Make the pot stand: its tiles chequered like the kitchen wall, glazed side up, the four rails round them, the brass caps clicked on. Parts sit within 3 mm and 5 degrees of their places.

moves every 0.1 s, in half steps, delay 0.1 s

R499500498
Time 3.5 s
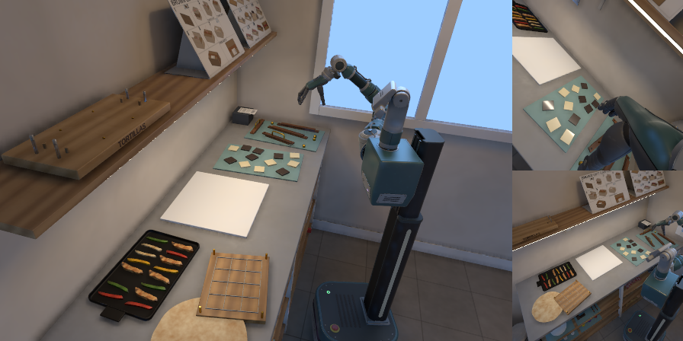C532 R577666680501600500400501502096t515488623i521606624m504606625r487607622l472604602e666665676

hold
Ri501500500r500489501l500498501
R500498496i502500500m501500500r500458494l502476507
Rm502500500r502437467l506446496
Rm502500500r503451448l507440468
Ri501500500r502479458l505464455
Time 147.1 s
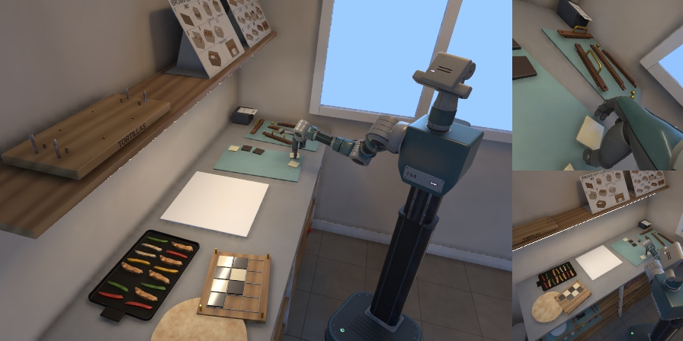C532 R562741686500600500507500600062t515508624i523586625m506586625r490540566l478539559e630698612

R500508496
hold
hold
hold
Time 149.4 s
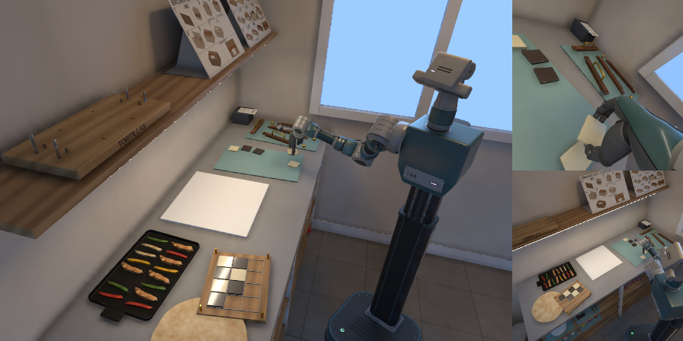C532 R556729671499600502498498600047t515516624i524578625m507578625r490540558l479539553e633698611

R452496394500482500500r500501499l500501499e487518483
R452500394501482502500e483518483
R451500392501482502500e481518484
R451498392501480502500r499501499l500501499e475516486
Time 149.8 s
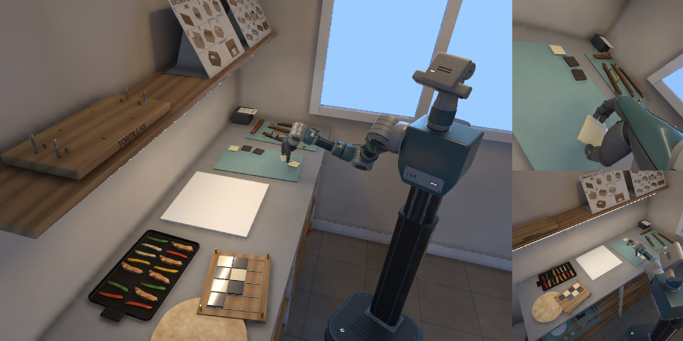C532 R546728649498600503484497599047t515516624i524578625m507578625r490541557l479540552e632702608

R452496394503480501500e472514487
R452498394501480502500e467512487
R454500393501480502500t502513498r500501499l500501500e464512488
R452500394501480502500e459510487
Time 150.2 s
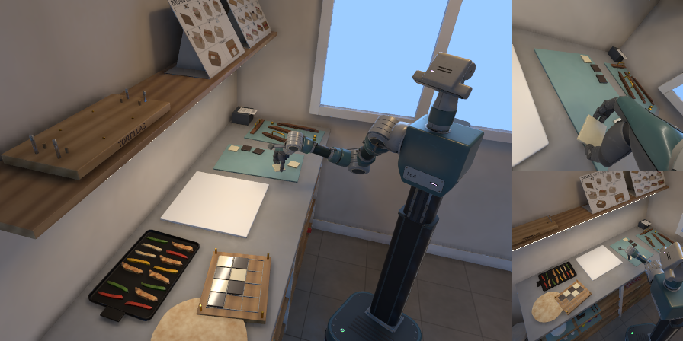C532 R537728629497600504472495596047t515516624i524578625m507578625r490542556l478541551e627705605

R453498396501480502500e457510486
R453498396501478502500e452508486
R454498393501478502500e449508483
R454498393501478504500e446506482
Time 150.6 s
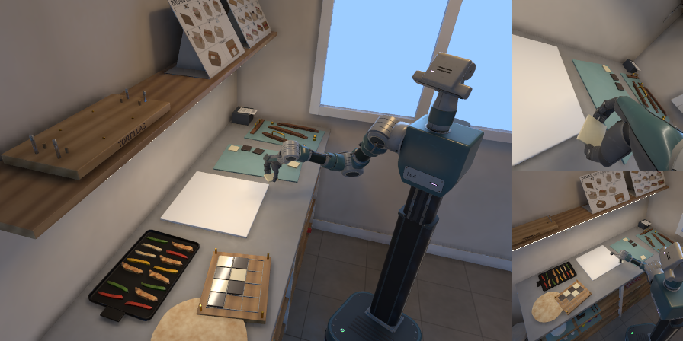C532 R526728604495600504456494590047t515516624i524578625m507578625r490543556l478542551e618707602

R455498395501478504500e445506478
R457498395501478502500e443506474
R458498394501478502500e442504470
R462498392500478504500e446504469
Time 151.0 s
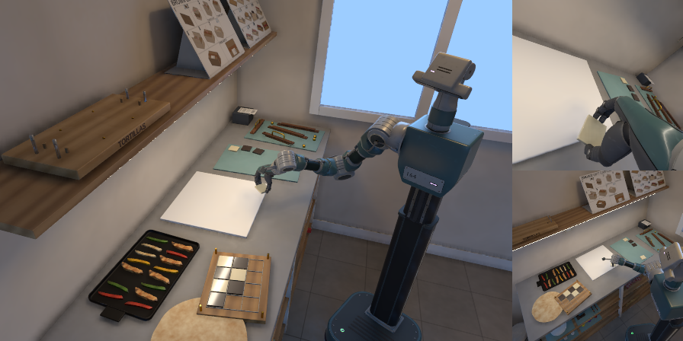C532 R517728584493600505444492582047t515516624i524578625m507578625r490543556l478542551e606709597

R468498390500478504500e449504466
R473498388499478503500e449504461
R478498389501478502500
R482498389501478504500
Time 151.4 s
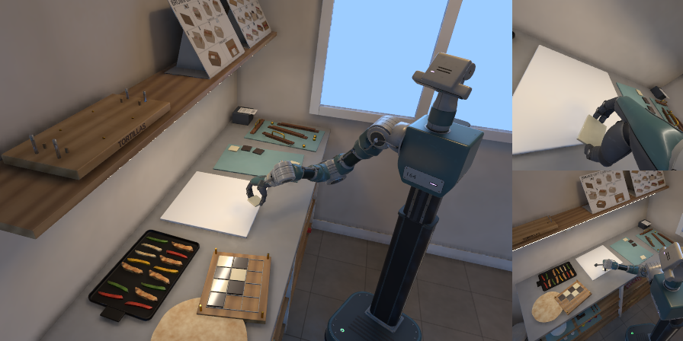C532 R509728558490599504430490571047t515516624i524578625m507578625r490543556l478542551e594710589

R486498388500478504500
R488498387499478503500
R488498387499478503500e462500444
R486496388499478503500
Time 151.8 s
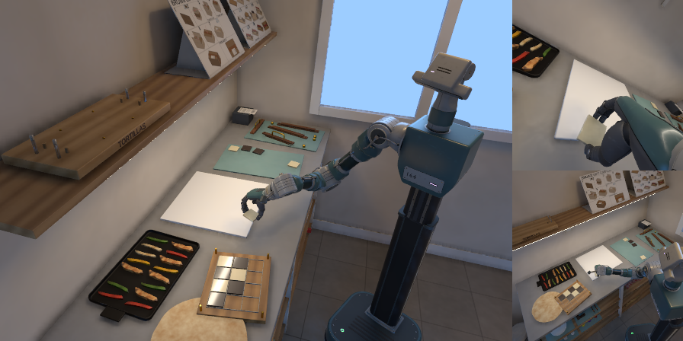C532 R505728534487599503420488559047t515516624i524578625m507578625r490543556l478542551e586711577

R486496388500478504500
R488498387500480504500
R490498386497480503500
R489496389497480503500t500513498i499493499m499494499
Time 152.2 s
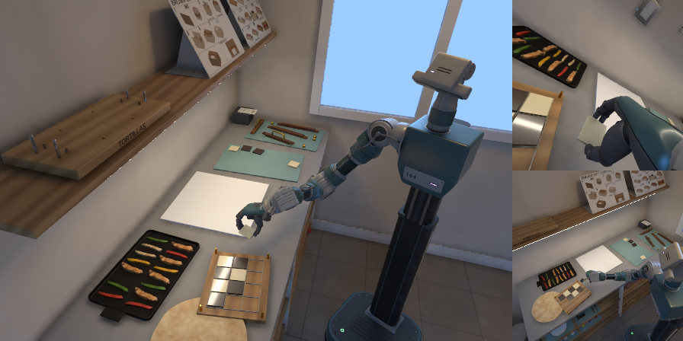C532 R502728512485599501413486547047t515516624i524578625m507578625r490543556l478542551e579711563

R489496389499480503500e475488433
R489498389500480504500
R487498390500480504500
R488498387499482503500
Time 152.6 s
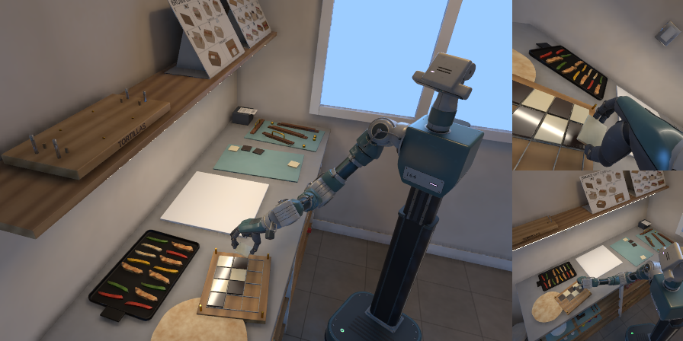C532 R499728485483598498407484533047t515516624i524578625m506578625r490543556l478542551e574709547

R488496387499482503500
R489496389497482503500
R488500400497484503500
R491504412499486503500
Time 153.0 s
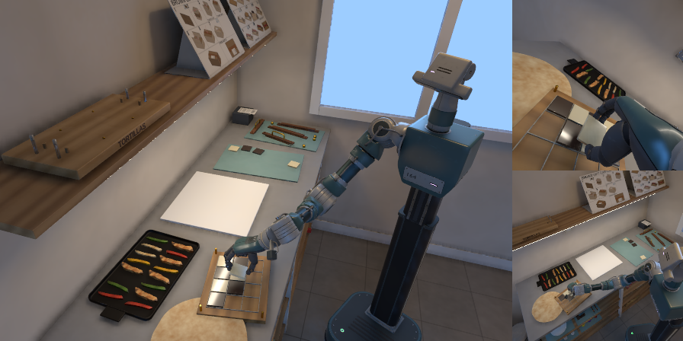C532 R496728461482598495404483520047t515516624i524578625m506578625r490543556l478542551e571704530

R490510427499488503500
R490514440499490503500
R492518456498494501500
R494518468498496501500
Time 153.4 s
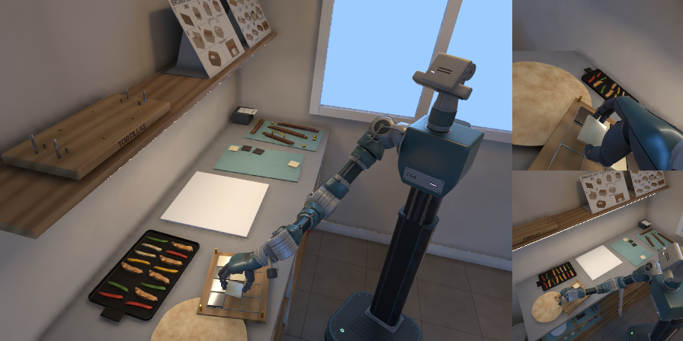C532 R493730447481598494402482513047t515516624i524578625m506578625r490543556l478542551e571698518

R497518482
R498514490
R502510495
R504506499
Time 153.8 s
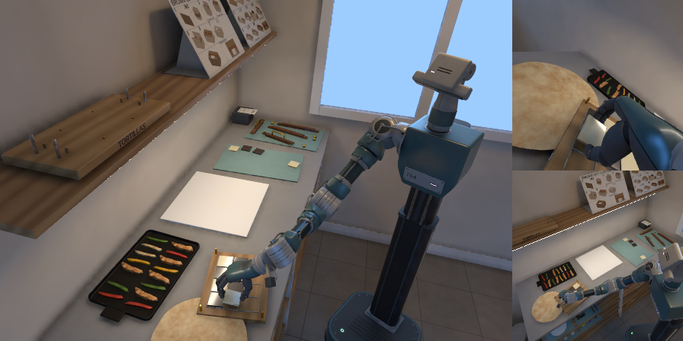C532 R492735442481598493402482511047t515516624i524578625m506578625r490543556l478542551e571696513

hold
R503502501
R503500501
hold
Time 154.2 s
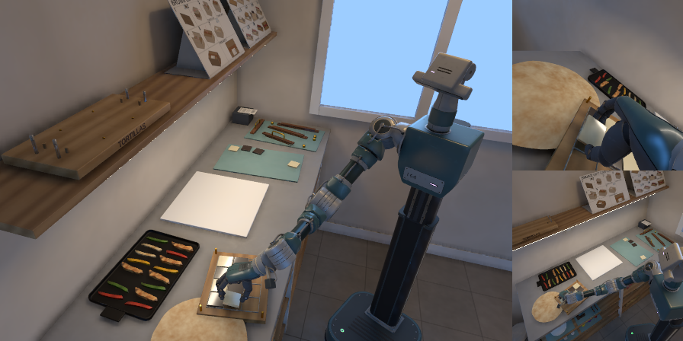C532 R492736442481598493402482511047t515516624i524578625m506578625r490543556l478542551e571696513

hold
hold
hold
R506498504
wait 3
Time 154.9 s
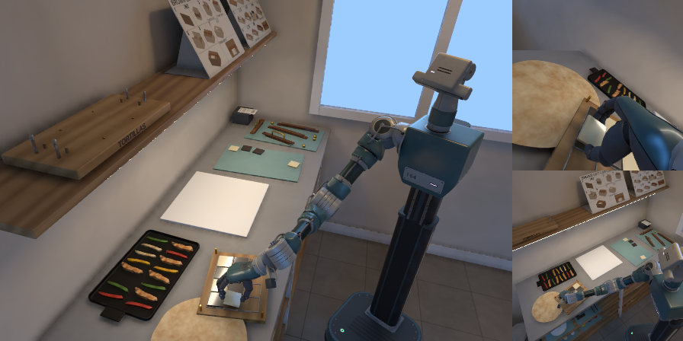C532 R492736442481598493402482511047t515516624i524578625m506578625r490543556l478542551e572697513

hold
hold
Rt499513498m500494499
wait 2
R503508503501498502500
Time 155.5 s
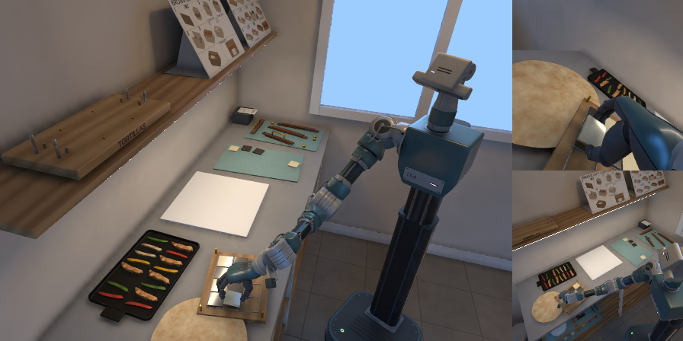C532 R492736442481598493402482511047t513516624i524578625m506578625r490543556l478542551e571697513

R503518503
R503518503t502513498
R503508501
R505502502
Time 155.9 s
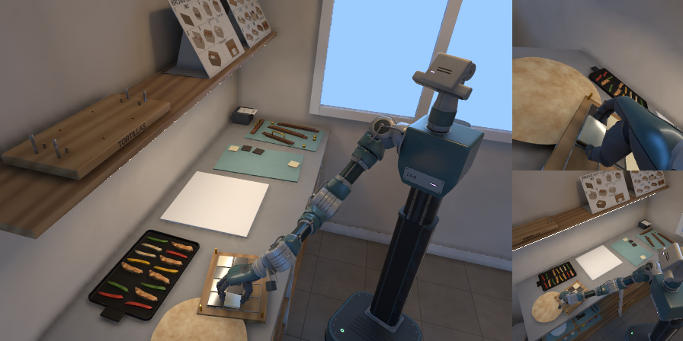C532 R492739442481598493402482510047t514516624i524578625m506578625r490543556l478542551e572697514

R508500505
R512500508e495504510
R511500507
R507500506
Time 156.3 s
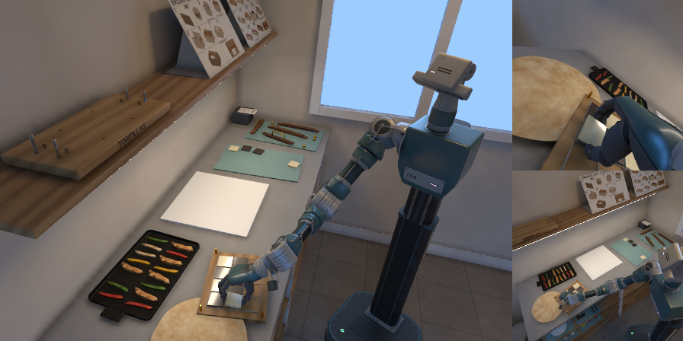C532 R493739443480598493402481510047t515516624i524578625m506578625r490543556l478542551e572698515

R506500504
hold
hold
Rt499509499i500494500m500495499
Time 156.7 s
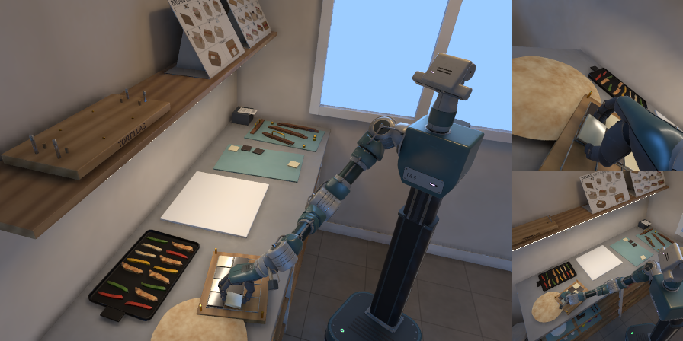C532 R493739443480598493402481510047t516517624i524579625m506579625r490543556l478542551e572699516

Rt500503500i500498500m500498500
Rt500499500i500501500m500501500
Rt500499500
Rt499498500i500501500m500501500
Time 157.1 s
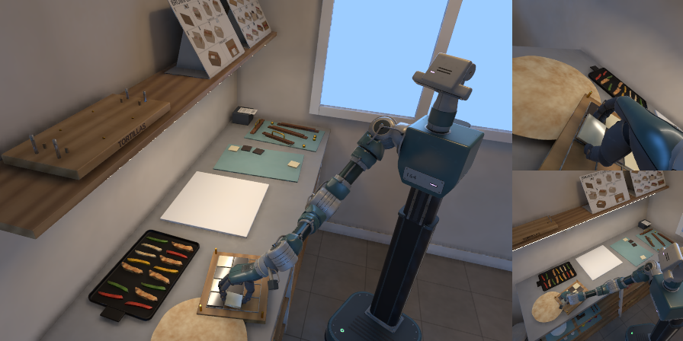C532 R493739444481598493402481510050t516516624i524581625m507581625r490543556l478542551e572699516

Rt500497500i500502500m500502500
Rt500493500i500505500m500505500r500499501l500499501
R502498499t500494500i499504500m500504500r500497503l500500503
Rr500498506l500499504
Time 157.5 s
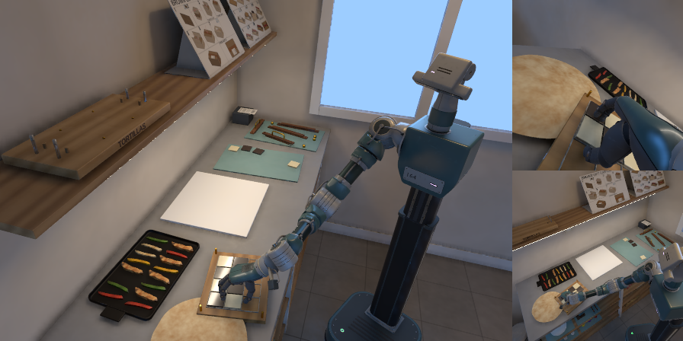C532 R493739444481598493402482510059t516511624i524584625m507584625r490542556l478542551e572699516

Rt499498500l501498506
Rr500500503
Rr500500502l500500502
Rr500500502l500500502
Rr500500502
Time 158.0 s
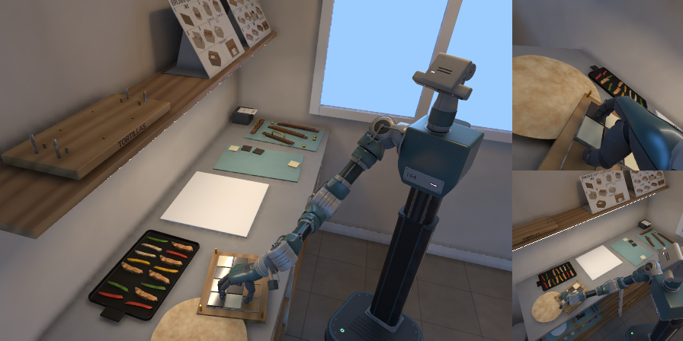C532 R493739444481598493402482510062t515508624i523585625m507585625r490540562l478540557e572699516

Rr500500502l501499502
Rr500500502
R501488504
R498478507
R492470520
R485468533499498498500
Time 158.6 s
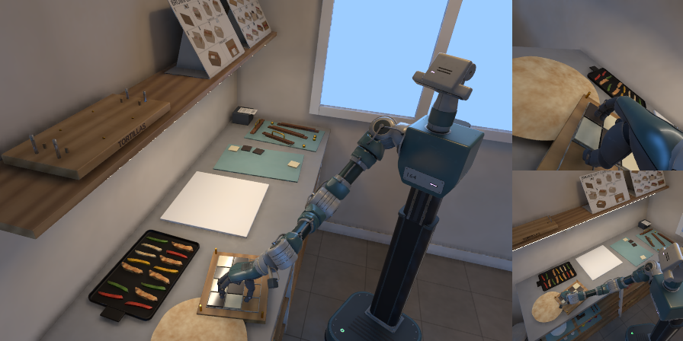C532 R493737444481598493402482510062t515508624i523585625m507585625r490540566l479539560e571699517

R474464550504490492500
R465458562506482487500
R462458565507478485500
R464460563509478484500
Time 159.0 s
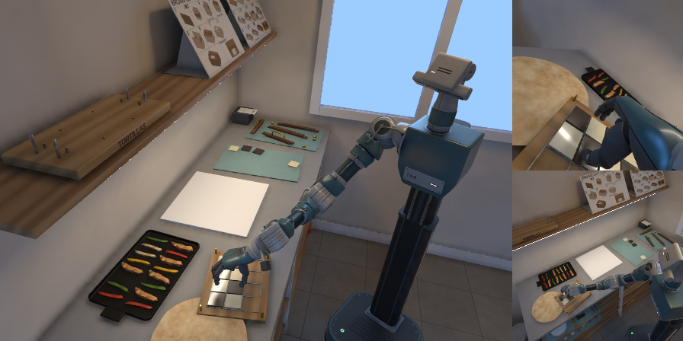C532 R487730454486599494401487503062t515508624i523585625m507585625r490540566l479539560e567698524

R467460559509480484500
R470462556508482486500
R475470548505488492500
R482476537
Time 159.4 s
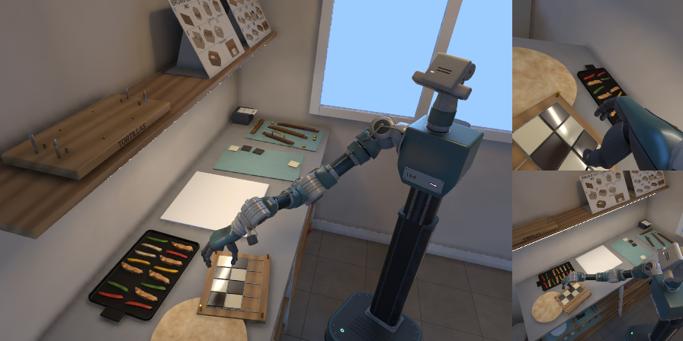C532 R481723466497600498401497489062t515508624i523585625m507585625r490540566l479539560e559693532

R490484525
R495490515500500500500
R498494507
hold
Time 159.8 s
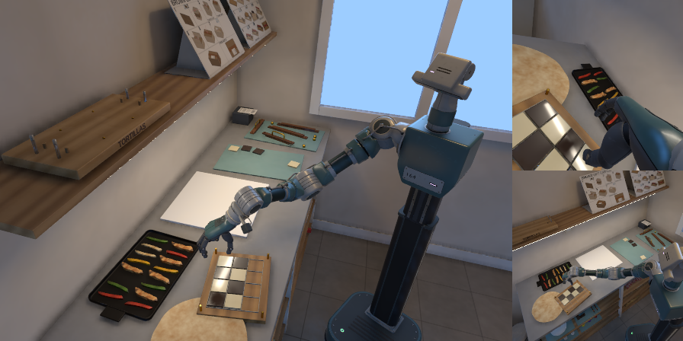C532 R477719473500600500401500485062t515508624i523585625m507585625r490540566l479539560e557691535

hold
B500499499
B499496494
B497490483
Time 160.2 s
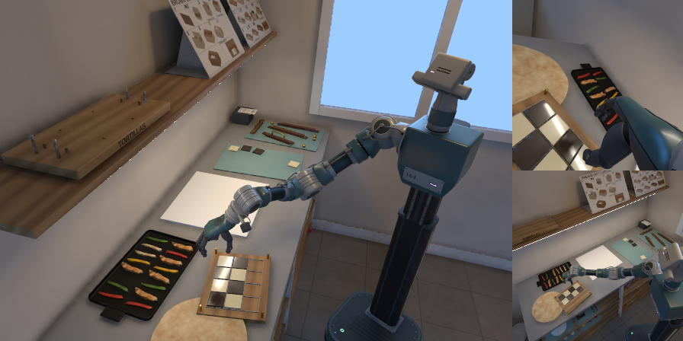C532 R476718474500600500401500486062t515508624i523585625m507585625r490540566l479539560e557691535

B495483469
B493475457
B491469447
B489465438
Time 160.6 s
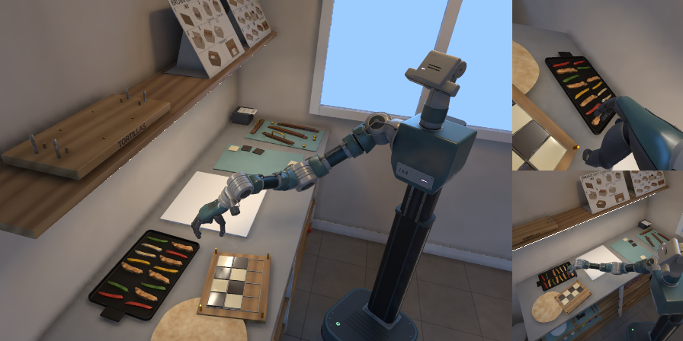C532 R467718500500600500400500496062t515508624i523585625m507585625r490540566l479539560e554691550

B487461431
B486458426
B486457423
B485457421
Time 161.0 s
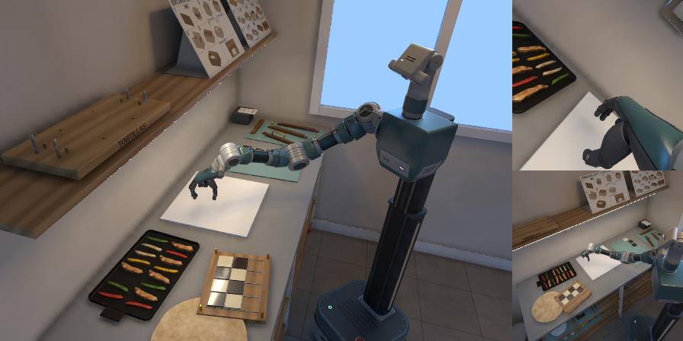C532 R457718558500600500401500516062t515508624i523585625m507585625r490540566l479539560e552691587

B485457423
B486458426
B488461432
B489466439
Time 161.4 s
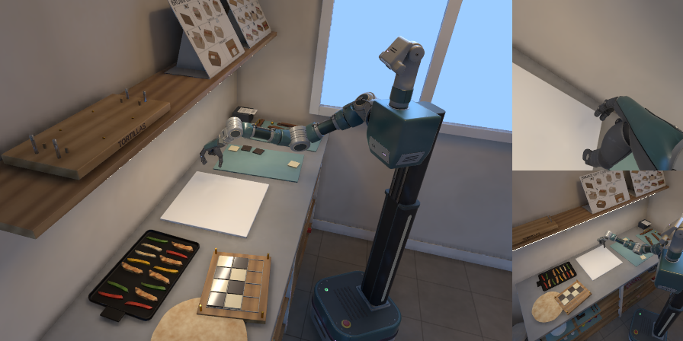C532 R460718622500600500408500538062t515508624i523585625m507585625r490540566l479539560e559691629

B491471448
B493477458
B495483469
B497490482
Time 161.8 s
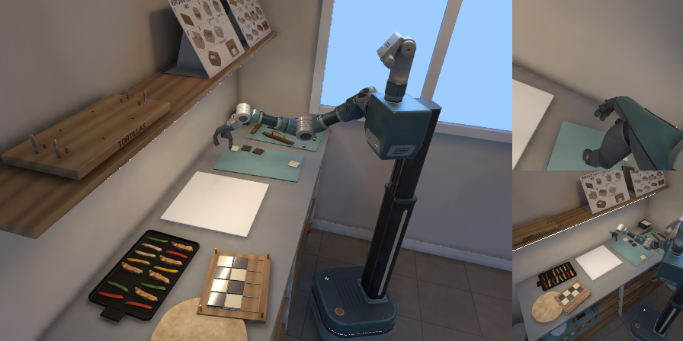C532 R469718662500600499414500552062t515508624i523585625m507585625r490540566l479539560e570691656

hold
hold
R505504507 B500500500
R508510521
